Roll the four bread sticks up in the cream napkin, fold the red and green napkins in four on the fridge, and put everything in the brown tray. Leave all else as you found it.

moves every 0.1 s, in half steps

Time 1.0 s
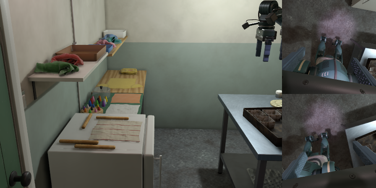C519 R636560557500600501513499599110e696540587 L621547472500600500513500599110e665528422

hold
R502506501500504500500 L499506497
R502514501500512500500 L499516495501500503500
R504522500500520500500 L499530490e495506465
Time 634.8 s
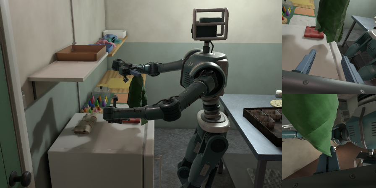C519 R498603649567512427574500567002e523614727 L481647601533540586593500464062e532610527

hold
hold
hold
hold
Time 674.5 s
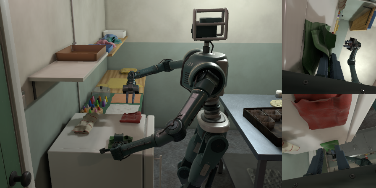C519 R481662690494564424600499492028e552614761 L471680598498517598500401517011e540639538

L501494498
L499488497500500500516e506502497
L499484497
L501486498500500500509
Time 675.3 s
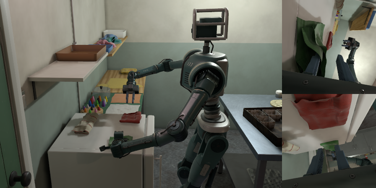C519 R481662690494564424600499492028e552614761 L471677597498518598500402518037e542639536

hold
hold
hold
L501504487
L502506469
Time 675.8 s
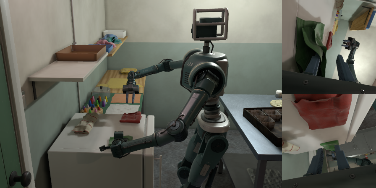C519 R481662690494564424600499492028e552614761 L471677596498518598500402517037e542639536

L500506449
L501504436497500501500
L501500427491500499500
L501496427487500499497
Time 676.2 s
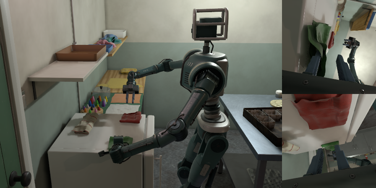C519 R481662690494564424600499492028e552614761 L471678583498520598500402520037e542637534

L502492450479500500500
L502488480472500500500
L501480494468500500500
L501474494468500500500e513454461
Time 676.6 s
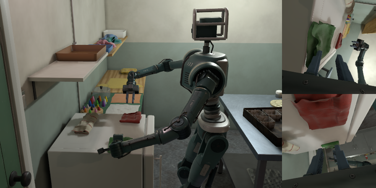C519 R481662690494564424600499492028e552614761 L472675576498539592499408539034e544630527

L501470494468500500500e509452466
L501468494468500500500e507456472
L500470496468500500500e503460479
L500472496469500498500
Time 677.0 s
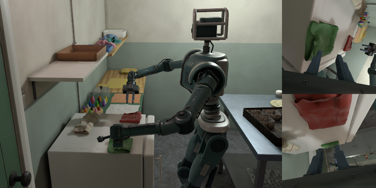C519 R481662690494564424600499492028e552613760 L472669575498560580499420560034e546621520

L502476497468502500500
L505482503468506500500
L506484513469508501500
L507484523469508501500
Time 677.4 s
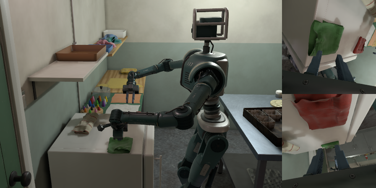C519 R481662690494564424600499492028e552613760 L473664576500577564501436577034e545615519

L510484531469506501500
L510484538468506500500
L511488541468506500500
L511488544469506501500
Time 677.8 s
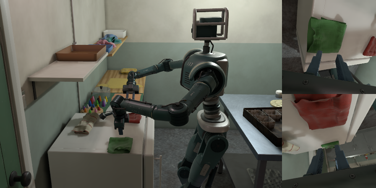C519 R481662690494564424600499492028e552613760 L475661583502590544505456590034e539612522

L510492538476506502500
L507494527483504502500
L504498514
hold
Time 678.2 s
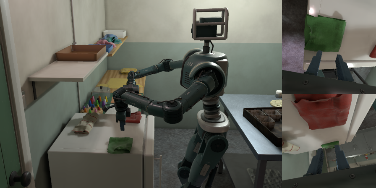C519 R481662690494564424600499492028e552613760 L476660589502595531508469595034e534612526

hold
hold
L500502488507498500500
L496506475514494499500
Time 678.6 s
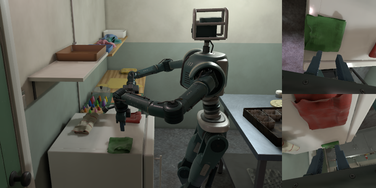C519 R481662690494564424600499492028e552613760 L476660588502594534507466594034e535612525

L495512460523490500500
L494514455528490500503
L494516455530488501500
L494516459531488502500
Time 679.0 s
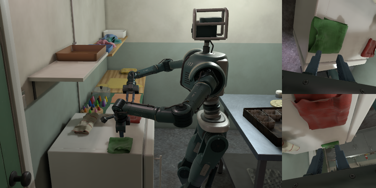C519 R481662690494564424600499492028e552613761 L475663579498585553499447585037e544613519

L496516463530488501500
L499518467530488501503
L499520474530488501500
L499520478531488502500e521508492
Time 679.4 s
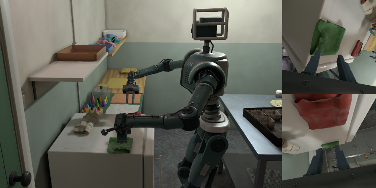C519 R481662690494564424600499492028e552613761 L475667572492571570493429570040e550615516

L498522480530488504500
L499524481529486506500
L502524485528486507500
L502526485528488507503
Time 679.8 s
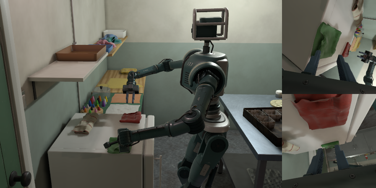C519 R481662690494564424600499492028e552614761 L475672568482553583491415552040e555618515

L500528488529488506500
L501528491529488506504
L501528494531488507500e514552520
L502530497530488508500e517562526
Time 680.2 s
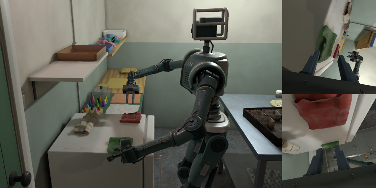C519 R481662690494564424600500492028e552614761 L475678566473532591491405531044e558627518

L503534499528486507500e519564532
L501532503525484508500e517560533
L502528504521488508500e514550531
L501520503515492506500e508536526
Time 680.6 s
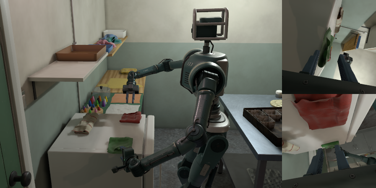C519 R481662690494564424600499492028e552614761 L475684567462514592495401513044e561640524

L499510502508494502500
hold
hold
L499492502492504498500
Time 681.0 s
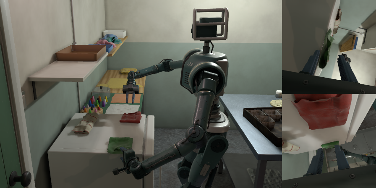C519 R481662690494564424600499492028e552614761 L475685567461513591495401511044e562642526

L499484502484506495500
L498474503479508492500e501472478
L496472502473510491500e498466476
L495472504469510489500
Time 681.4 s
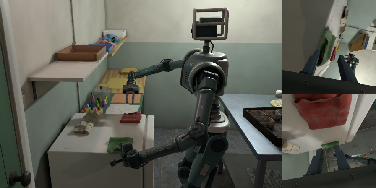C519 R481662690494564424600500492028e552613761 L474680567468531590491405529044e562636522

L497478505469512489500
L497484505471512490500
L497492505470510492500
L496496507469510493500
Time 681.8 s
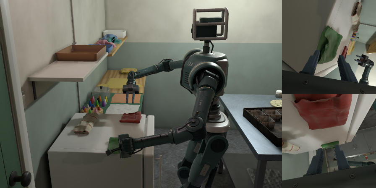C519 R481662690494564424600499492028e552614761 L474677569478552582487415551044e559628518

L497496510469512493500
L496498511469512493500
L495500513468510495500
L495500516468510495500
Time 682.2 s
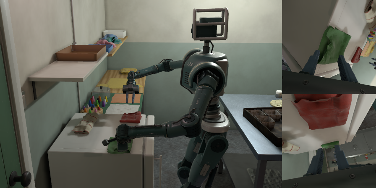C519 R481662690494564424600499492028e552614761 L473677571487571569489430570044e553624518

L495500516469512493500
L496500514469512493500
L496502514468510495500
L497504512468510495500
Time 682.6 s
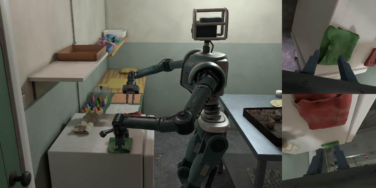C519 R481662690494564424600500492028e552614761 L472677574495586551492449585044e547622521

L498506511468510495500
L498508511469510498500
L497512510468508500500
L497516510468508500500
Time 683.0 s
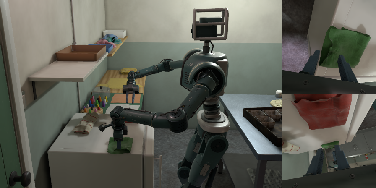C519 R481662690494564424600500492028e552614761 L471679576499596529498471596044e540622525

L498518508468508500500
L498520508468508500500
L499522509468508500500
L500518507475506499500e475498523
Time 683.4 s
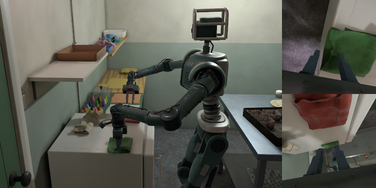C519 R481662690494564424600499492028e552614761 L471684578500600506504494600044e533623531

L500512504483504502500
L499506502490502501500
hold
hold
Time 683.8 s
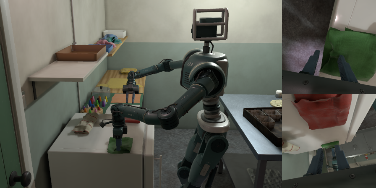C519 R481662690494564424600499492028e552614761 L471685579500600500505500600044e531622534

hold
L501504498503500499500
L501510498
L499514497504500500500
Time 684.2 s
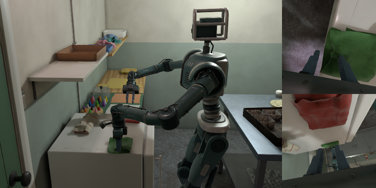C519 R481662690494564424600500492028e552614761 L471686578500600501505499600044e531623533

L500516500507500500500
L500516500
L500518500504500500500
L499518502504500500500
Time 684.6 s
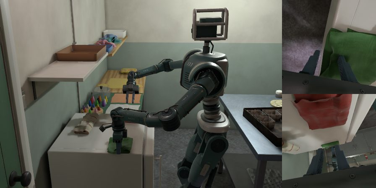C519 R481662690494564424600499492028e552614761 L471690578500600505505495600044e532624533

L500516500
L500514500
L500510500
hold
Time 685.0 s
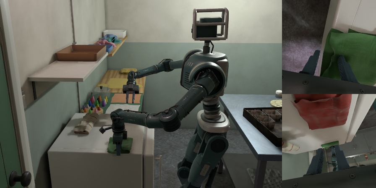C519 R481662690494564424600500492028e552614761 L471691579500600506505494600044e533625533

L501508498
L501508498
hold
L501508498498500499497
hold
L501508498
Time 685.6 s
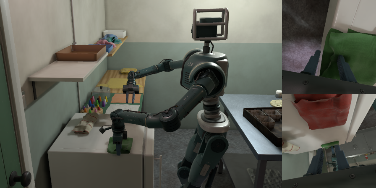C519 R481662690494564424600500492028e552614761 L471691579500600507505493600041e533625533

L502508501
L502508501496500500496
L502508501
L502508501496500500497
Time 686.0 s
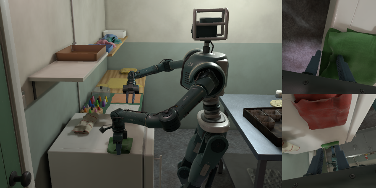C519 R481662690494564424600500492028e552614761 L471691579500600506505494600035e532625534

L502508501494500499500
L503508499494500499497
L502508501494500499500
hold
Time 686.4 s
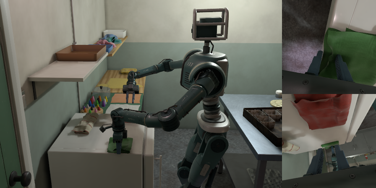C519 R481662690494564424600500492028e552614761 L471691580500600503505497600031e532625535

L502508501496500500500
hold
hold
hold
L502508501497500498497
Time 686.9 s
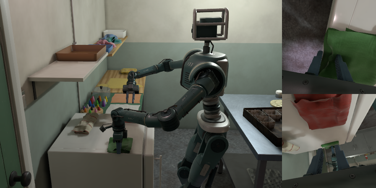C519 R481662690494564424600500492028e552614761 L471691580499600502505498600031e531625535

L501508503497500498493
L502508501
L503508499498500499497
L502508501
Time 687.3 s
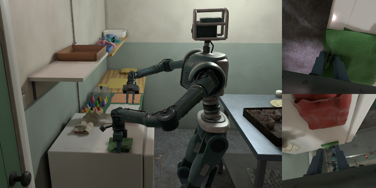C519 R481662690494564424600500492028e552614761 L471691581500600502505498600022e531625535

L502508501498500499497
L502508501
L502508501498500499497
hold
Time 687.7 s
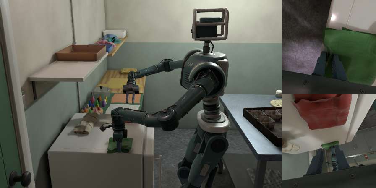C519 R481662690494564424600500492028e552614761 L471691581500600502505498600016e531625536

L502508501498500499497
L502508504
L501508503497500501497
L502508504
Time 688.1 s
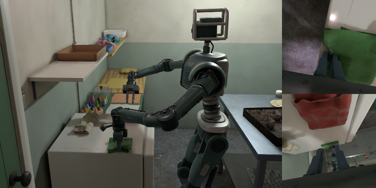C519 R481662690494564424600500492028e552614761 L471691582500600502505498600009e530626536

L502508501498500499497
L501510503
L502508504
L502508504
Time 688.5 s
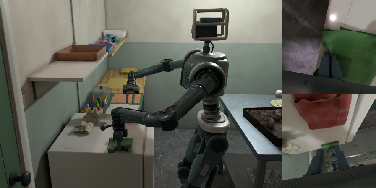C519 R481662690494564424600500492028e552614761 L471691582500600501505499600003e530626536

L502508504500500500495
L501508505
L501508505
hold
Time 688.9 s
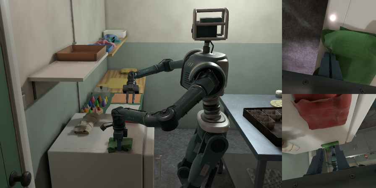C519 R481662690494564424600500492028e552614761 L471691583499600501505499600002e530626536

hold
hold
L502500504499500497500
L502492504499498497500
L501482505
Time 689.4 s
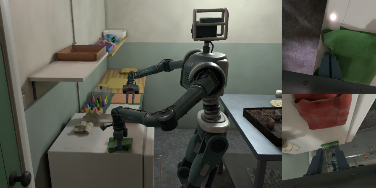C519 R481662690494564424600499492028e552614761 L471691584500600501504499600002e530626537

L500472507500498500500
L500470512502498501500
L501472514504498500500
L500472516507498500500
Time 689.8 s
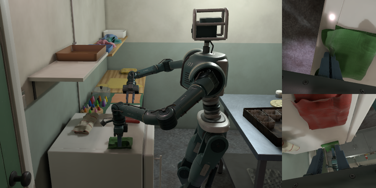C519 R481662690494564424600499492028e552614761 L471685586500600502503498600002e529624536

L498472520507498500500
L500476523507498500500
L500478523505498499500
L500478523505500499500
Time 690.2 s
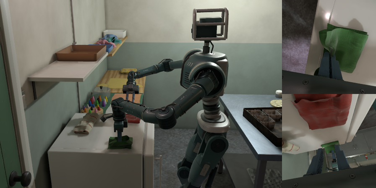C519 R481662690494564424600499492028e552614761 L471679590500600507501493600002e528623537

L499480525507500500500
L500482528506500501500
L499482530506500501500
L501486531507500500500e490494508
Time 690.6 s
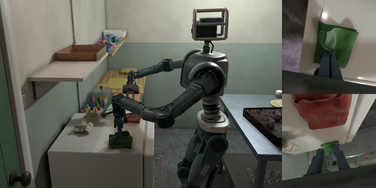C519 R481662690494564424600499492028e552614761 L471675596500599512502488599002e527623539

L501490531507500500500
L500492532507500500500
L498494531
L499498525504500500500
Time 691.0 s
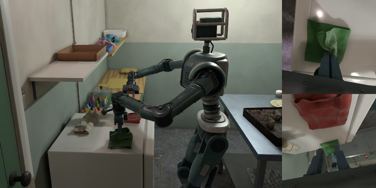C519 R481662690494564424600499492028e552614761 L471673603500599516502484599002e525623541

L500500516
L500500507
hold
hold
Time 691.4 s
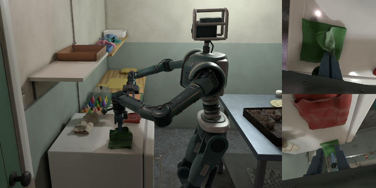C519 R481662690494564424600499492028e552614761 L471673605500598518502482598002e524623542

L500504496497500501500
L501510491496500500500
L502516485491500499500
L501520482488500500500
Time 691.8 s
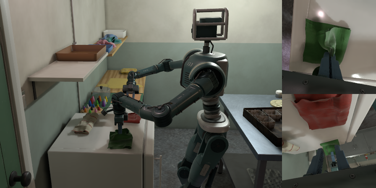C519 R481662690494564424600499492028e552614761 L471675603500599513502487599002e524623542

L499520481488500500500
L499522481490500501500
L501522482490500501500
L501522482491500499500
